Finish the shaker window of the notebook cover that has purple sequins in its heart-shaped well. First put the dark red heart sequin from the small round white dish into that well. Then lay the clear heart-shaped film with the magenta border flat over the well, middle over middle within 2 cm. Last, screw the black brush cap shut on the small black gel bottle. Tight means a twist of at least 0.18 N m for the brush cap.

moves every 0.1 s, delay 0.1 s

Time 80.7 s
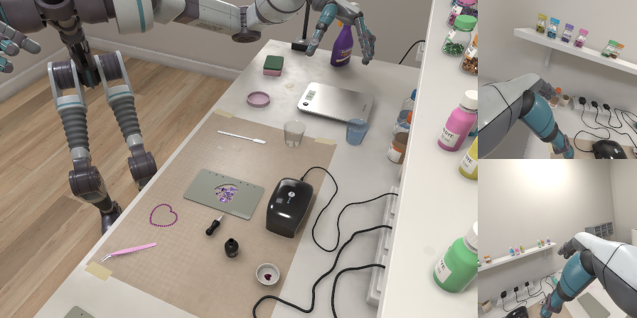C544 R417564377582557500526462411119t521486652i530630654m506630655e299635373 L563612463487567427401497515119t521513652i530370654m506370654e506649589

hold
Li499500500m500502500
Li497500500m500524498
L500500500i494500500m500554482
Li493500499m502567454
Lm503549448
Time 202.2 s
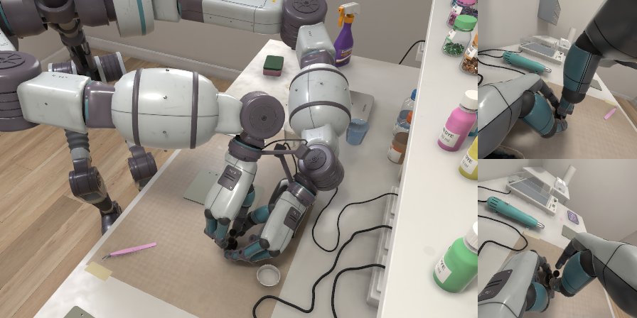C544 R497656358499600500443500418011t522537653i523583655m508554593e400589385 L498669357424565502502500600013t527467654i529424655m509444579e543603491

R500500500500481499500t499498500e480500486
R500500499500481499500e480507486
R500500499501481500500
R500500499501481500500e480503488
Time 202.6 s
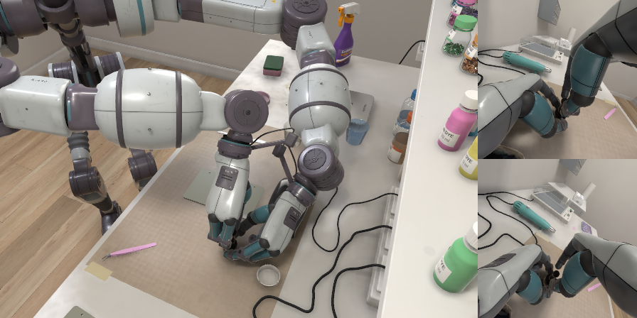C544 R497656358499600499466499406013t521535653i523583655m508554593e393589380 L498669357424565502502500600012t527466653i530424655m509444579e543603491

R500499500500481499500e479506487
R500500499500481499500e478513487
R500500499500481500500
R500500499501482500500
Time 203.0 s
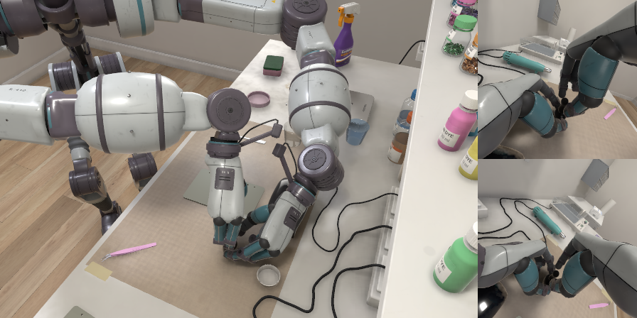C544 R497656357499600499493499400013t521535653i523583655m508554593e385591375 L498669357424565502502500600012t527466653i530424655m509444579e543603491

R500499499501483499500
R500500500501486499500
R500500499500490499500
R500501500500494500500
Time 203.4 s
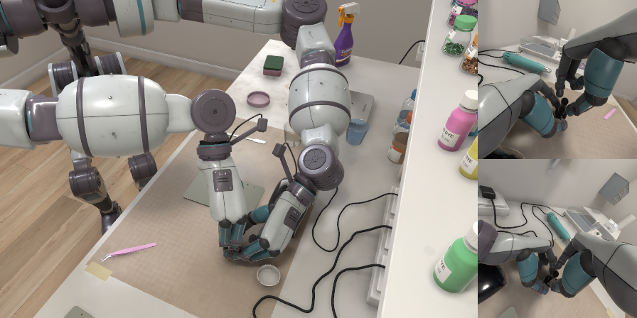C544 R497656357500600500515500401013t521535653i523583655m508554593e378591372 L498669357424565502502500600012t527466653i530424655m509444579e543603491

hold
hold
R500488500501500499500t500498500i500502500 L500501500t504474492
R498477500501500498500t500495500i499505500e492495497 Lt501488497i498513496
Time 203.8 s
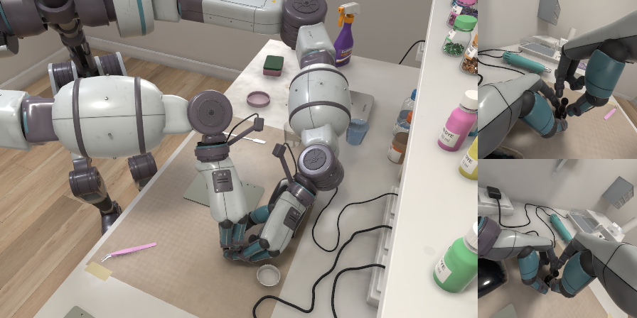C544 R497656357500600500519500402013t521535653i523583655m508554593e377591371 L498669357424565502502500600012t527467653i530424655m509444579e543603491

R492477498503498493500t500491500i499508500e475499490 L500501500t499500500i500499500
R485488497505495487500t501491500i499509500 L500501500t500501500
R480496494507494484500 Li501499500
R479499494507494482500 Lt501500500
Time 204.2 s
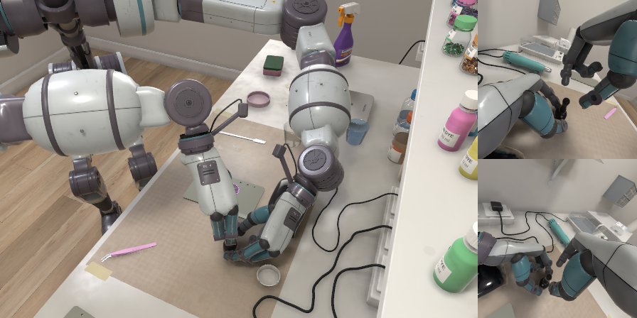C544 R494648357512599504523501403026t521526653i522591655m508554593e368591368 L498670357424565502502500600016t527469654i530421655m509444579e543604491

R480500495508494482500 Lt500501500i500499500
R480501495508494482500 L500500501t499505500i499494500m500501502
R481502495508494482500 Lt497508499i497488499m500501507
R482504496508493482500 Lt496507499i494488499
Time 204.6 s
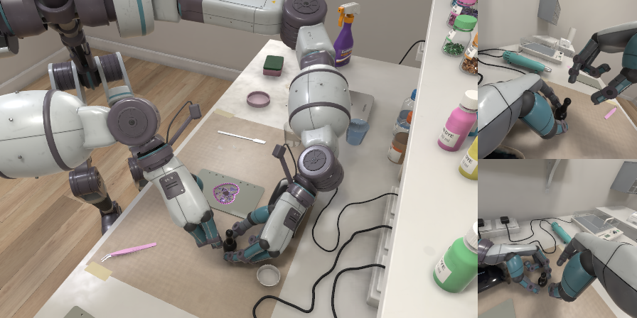C544 R487648355534593515532504405029t522524653i522593655m508554593e346600362 L498670358424565501502500600020t526471654i529418655m509445580e543604491

R487508496508493481500 Lt496503500i494493500m500500507
R491513497508494481500 L502499500t497500500m500500507
R494517498508494482500 L508492500m500500506
R495517498507494482500 L514484500i499501500m500500505
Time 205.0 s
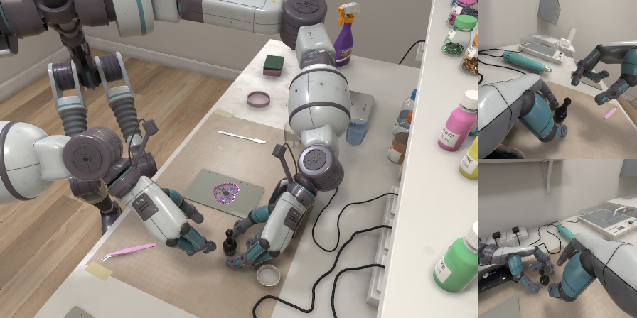C544 R483650354554580528541504409029t522524653i522593655m508554593e328613362 L498670358424565502502500600029t522476653i523408655m509445589e543604491

R496517498507494482500 L519474501501498497500
R497516499507494483500 L519469502502496493500
R497513499506495486500 L513468504503494489500
R498510499504497490500 L507473506504492486500
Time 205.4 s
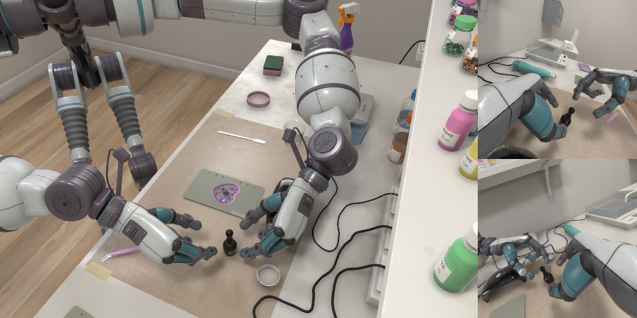C544 R482656354567563540550501413029t522524653i522593655m508554593e317626365 L505659358428570500498498600028t522476653i522409655m509445593e544598494

R499506499 L502476507504491485500
R500502500501500498500 L500478506504490485500
L496484504504490484500
L491489502505491484500
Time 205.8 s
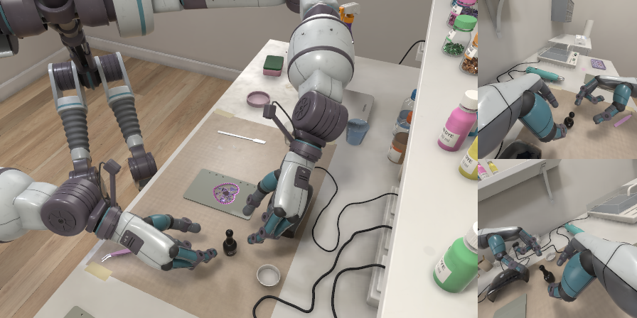C544 R481658353570557542551500414029t522524653i522593655m508554593e315630367 L507651360444583495484495599028t522476653i522409655m509445593e544583500

L487495499505491484500
L486498498505491484500
L485499497504491484500
L485499497505491484500e485465477
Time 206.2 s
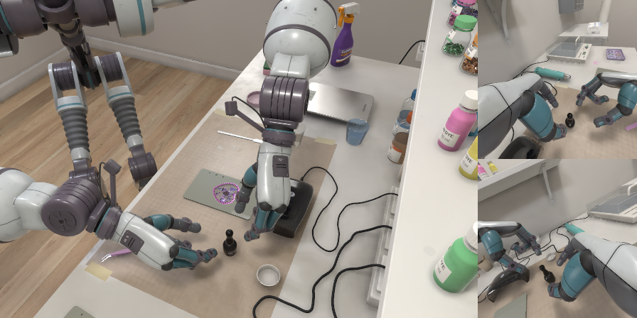C544 R481658353570557542551500414029t522524653i522593655m508554593e315631367 L503649360464593495470494595028t522476653i522409655m509445593e541565497

L485500497505491483500
L485500497505490484500
L485501497504491485500
L486500497504492486500
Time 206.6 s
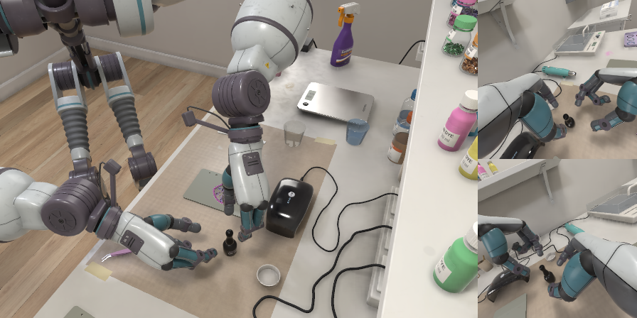C544 R481658353570557542551500414029t522524653i522593655m508554593e315630367 L498649359485599497456496590028t522476653i522409655m509445593e535553487

L490501498504494488500
L492501499503495492500
hold
L498501500500499498500
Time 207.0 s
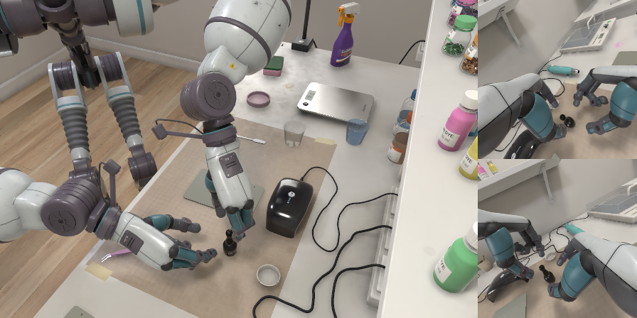C544 R481658353570557542551500414029t522524653i522593655m508554593e315630367 L495649359499600500448500586028t522476653i522409655m509445593e528546478

L500500500500500499500
hold
hold
R507506501 L501505499t500498500i500503500
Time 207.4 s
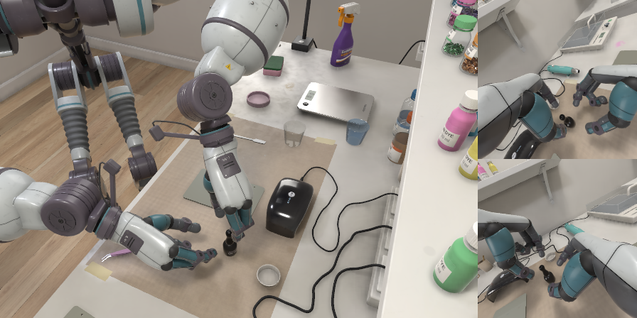C544 R481658353571557542551500414029t522524653i522593655m508554593e315630367 L495649359500600500448500586028t522476653i522409655m509445593e528546476

R515513502 L501509498t500495500i501507500
R521518503500499500500 L501508499
R521518502 L501504499t499496500i500506500
R518516503e518508502 L500500500500501500500t500496500
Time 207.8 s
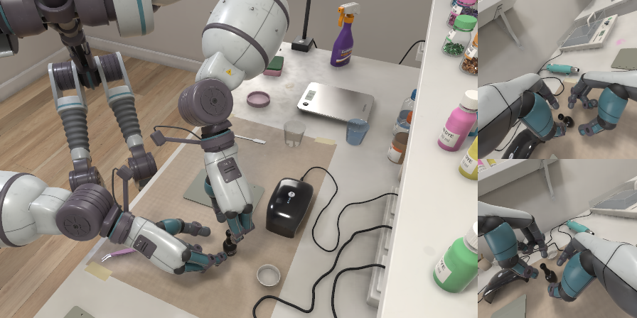C544 R487663354570557543552500415029t522524653i522593655m508554593e320633367 L495652358500600500448500586021t522471653i523415655m509445593e528547475

R515513505e515508502 Lt500496500
R512510506 Lt500499500
R511509506 Lt500497500i501504499m500500499
Li500500499m499500500
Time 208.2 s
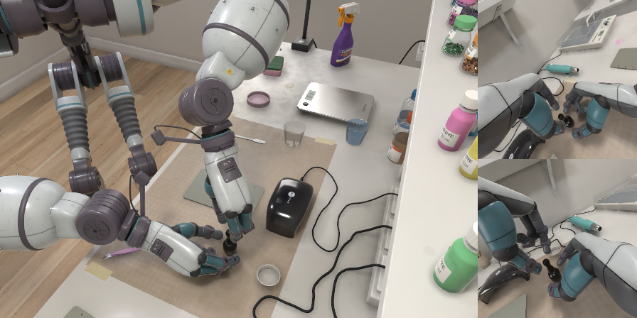C544 R493668356570557543552500415029t522524653i522593655m508554593e326636368 L495652359500600500449500586017t522468653i523418655m509445593e528547475

R502501501 Lt500498500i500499500
hold
hold
R500501500499500500500t500501500i500499500
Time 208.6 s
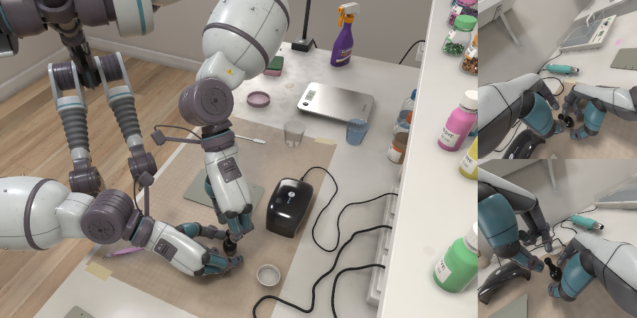C544 R494669357570557543552500415029t522524653i522593655m508554593e328637369 L495652359500600500449500586015t522466653i523417655m508445593e528547475

Rt499505500i500496500
Ri500495500
hold
Rt500503500i500495500
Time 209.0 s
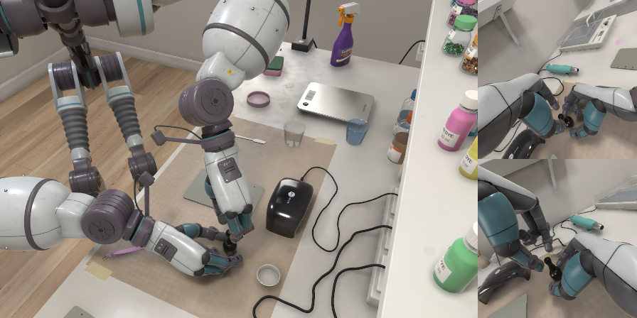C544 R494669357570557542552500415024t521528653i522591655m508554593e328638369 L495652358500600500449500586015t522466653i523417655m508445593e528547475

Ri501495500
Rt501502500i501495500
Rt500503500i501495500
R500501500i500495500
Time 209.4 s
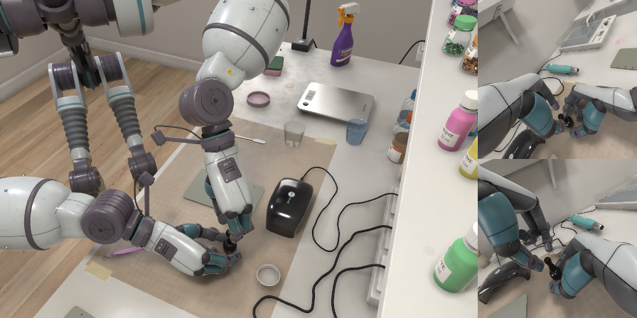C544 R494669357570557542552500415018t521531653i523584655m508554593e328638369 L495652358500600500449500586015t522466653i523417655m508445593e528547475

Rt500503500i500496500
R500502500t500503500i500495500
Rt500503500i500499500
Rt501508498i502490497m500500498
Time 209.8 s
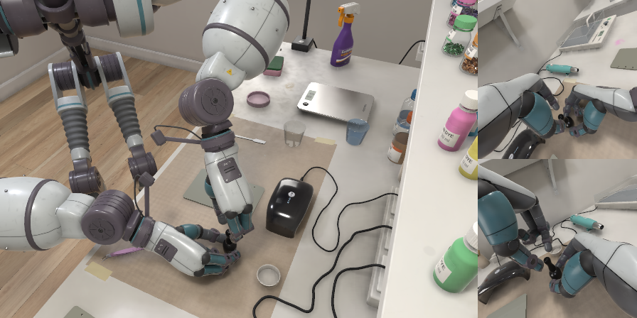C544 R494669357570557542552500415014t521533653i523581655m508554593e328638369 L495652358500600500449500586015t522466653i523417655m508445593e528547475

R500501500t501518495i503480493m500500496
Rt503526492i505472490
Rt502526492m500500496
Rt502526492i504473490m500500496 L500501500i500501500
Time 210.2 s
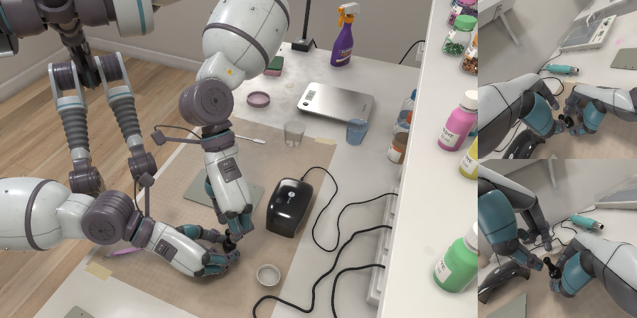C544 R494669357570557542552500415011t522535653i525578655m508554589e328638369 L495652358500600500449500586015t522466653i523417655m508445593e528547475

Rm500500496 L501505499
Rm500500496 L502510499500499500500
L502512499
Rm500500496 L501509499
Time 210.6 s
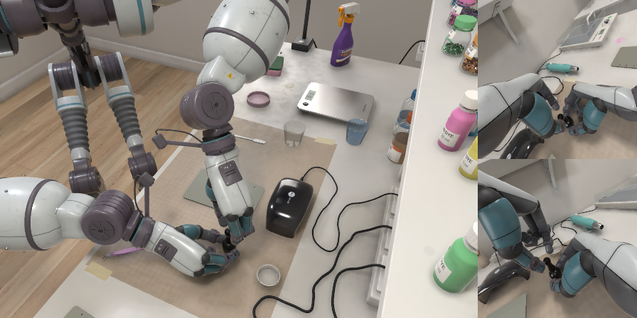C544 R494669357570557542552500415011t521534653i523578654m508554584e328638369 L496654358500600500448500586015t522466653i523418655m508445593e528548475

hold
Rt503527492m500500496 L500502500
hold
Rm500501498
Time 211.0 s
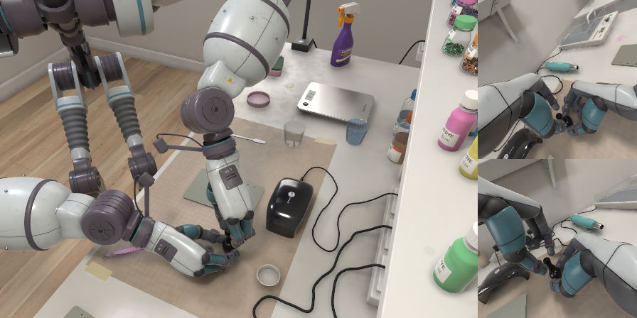C544 R494669357570557542552500415011t521534653i523578654m508554580e328638369 L496656358500600500448500586015t522466653i523418655m508445593e528549474

L500500500t500498500i500502500
Lt500495500i501506500
hold
Lt500495500i501506500
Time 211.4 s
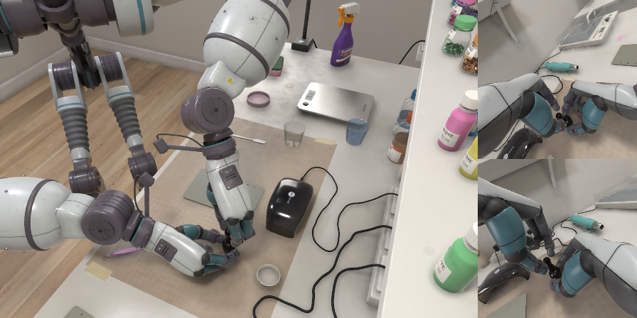C544 R494669357570557542552500415012t521535653i523578654m509555579e328638369 L496656358500600500448500586010t522464653i524421655m508445593e528549474

Lt499500500i500506500
Li500505500
Lt500501500i501506500
Li501506500
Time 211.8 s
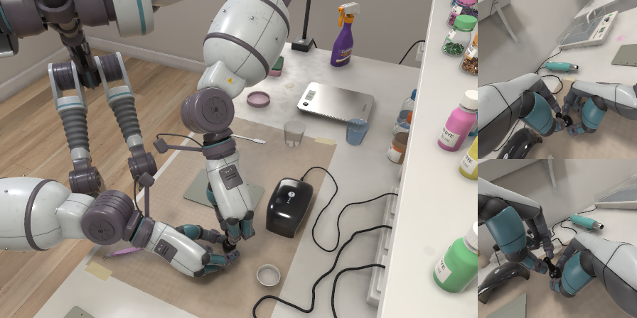C544 R494669357570557542552500415012t522535653i523578654m509555579e328638369 L496656358500600500448500586006t521463654i524428655m508445593e528549474

Lt500498500i500503500
Lt501487497i502511496m501501498
Lt502475492i504521490m501501496
Lt503468488i505529486
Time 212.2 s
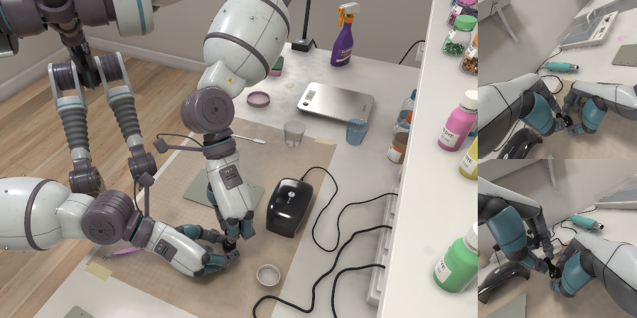C544 R494669357570557542552500415012t521535653i523578654m509555579e328638369 L496656358500600500448500585004t522462654i525431655m508446592e528549474

Li505528486m500500496
Li504529486m500500496
Lm500500496
Lm500500496
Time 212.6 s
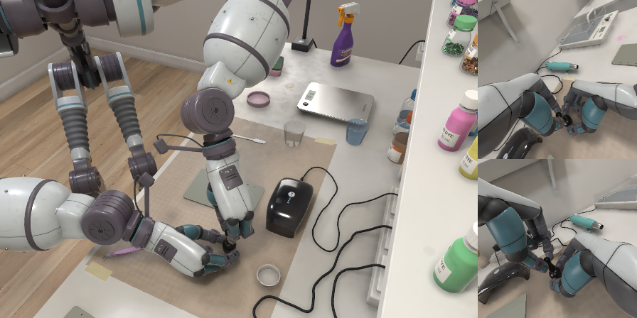C544 R494669356570557542552500414012t522535653i523578654m509555579e328638369 L496656358500600500448500585001t521460653i525431655m509446587e528549474

hold
Lt504471489m500500496
hold
Lt502485496i502515495m500500499
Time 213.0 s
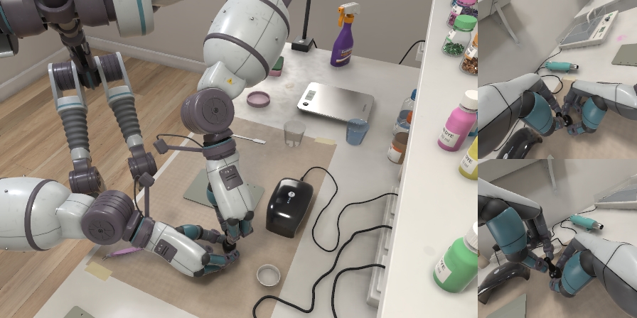C544 R494669356570557542552500414012t522535653i523578654m509555579e328638369 L496656358500600500448500585001t521460653i525431655m509446582e528549474

Lt499500500i500501500m500500502
Lt500501500i500499500
hold
Lt500500499i500500499
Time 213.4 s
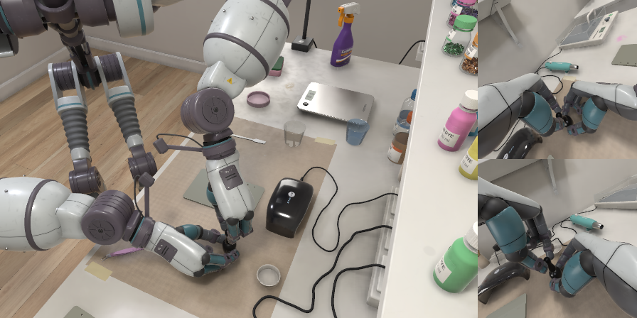C544 R494669357570557542552500414012t522535653i523578654m509555579e328638369 L496656358500600500448500585005t521462653i525429655m509446583e528549474

Li500500499
Lt500504499i499495499m500500501
Lt501504500i499491500m500500505
Lm500500503
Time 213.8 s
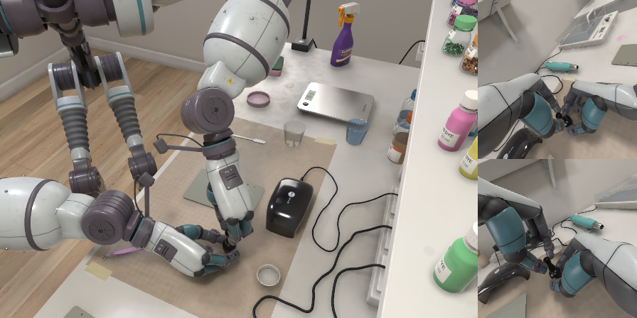C544 R494669357570557542552500415012t522535653i523578654m509555579e328638369 L496656358500600500448500586008t521464652i525426654m509446584e528549474

Lt500500501i499496501m500500503
Lt500498500i499500500m500500503
Lt500496500
L499499500t500497500m500500503
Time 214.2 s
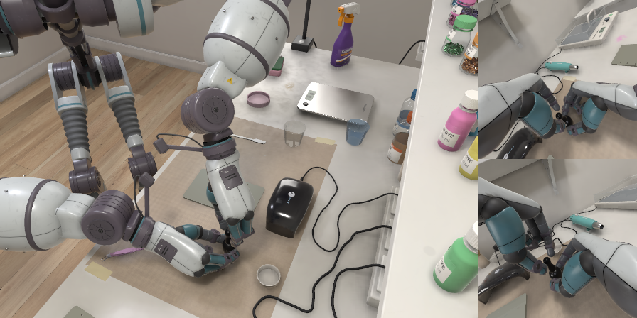C544 R494669357570557542552500415012t522535653i523578654m509555579e328638369 L496656358500600500448500586012t522465653i523421655m509446589e528549474

L498499500m500500503
L497498499
Lm500499502
hold
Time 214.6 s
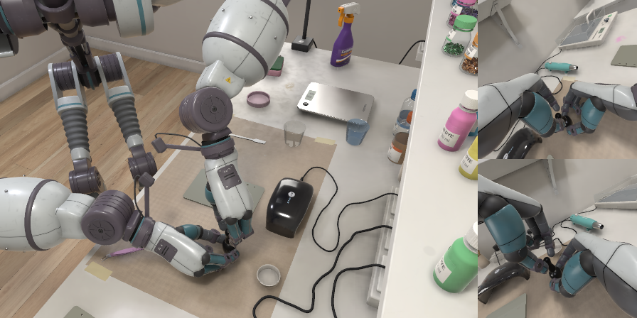C544 R494669357570557542552500415012t522535653i523578654m509555579e328638369 L495656358500600500448500586009t522463653i523421655m509446592e528548474

Rt503527491i505474491
hold
hold
Lt500497500i501503500
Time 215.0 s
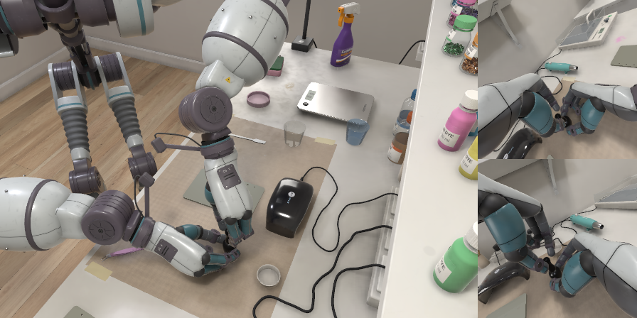C544 R494669357570557542552500415011t522535653i526579655m508555579e328638369 L495656358500600500448500586010t522463653i523421655m509445593e528548473

Lt500496500i501504500
Lt500495500
Lt500501500i500504500
Li500504500
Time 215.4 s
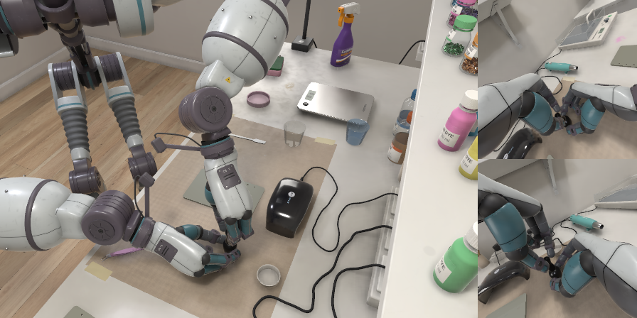C544 R494670357570557542552500415011t522536652i526579655m508555579e328638369 L495656358500600500448500586005t522460653i524425655m509445593e528548473

Li500504500
Li501504500
Li501504500
Rt504525492 Lt500499500i500501500
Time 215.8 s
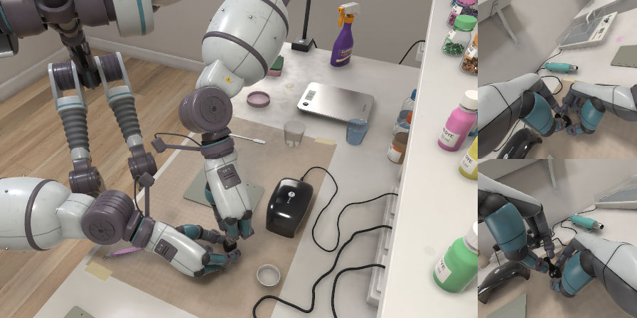C544 R494669357570557542552500415011t521536652i526579655m508555579e328638369 L495656358500600500448500586005t522463653i524429655m509445593e528548473

Lt501490497i501507497m500500498
Lt501484496i502512495m500501496
hold
L500500500500501500500i502512496m500500496
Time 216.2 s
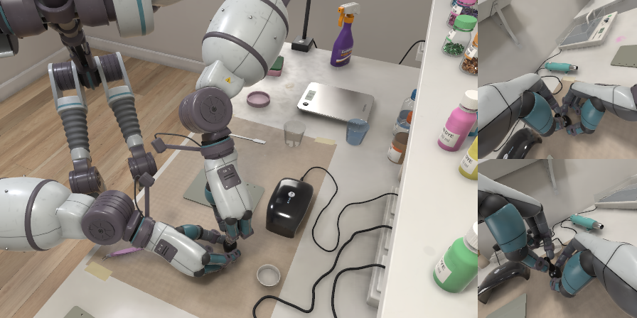C544 R494669357570557542552500415011t522536652i526579655m508555579e328638369 L495656358500600500448500585002t522460653i525431654m509446590e528548473

Li502513495m500500496
Lt501487496m500500496
Rt505525492 Lt501486496i502514495m500500496
Lt501485496i502514495m500500496
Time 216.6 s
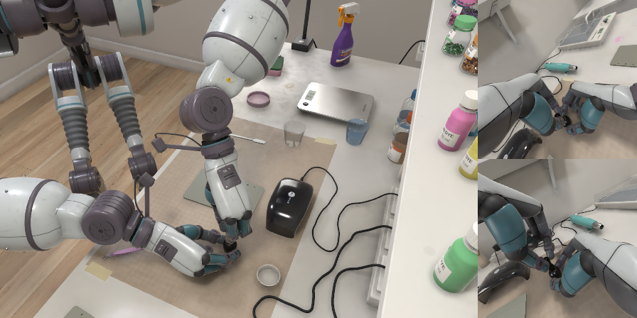C544 R494670357570557542552500414011t522536652i526579655m508555579e328638369 L495656358500600500449500586001t522460653i525431654m509446585e528548474

L500500500500504500500t501485495i502515494m500500496
L500501501500511500500t502483495i503517494m500500496
L501501501500517500500m500499497
L501501501500520500500t502482494i503519492
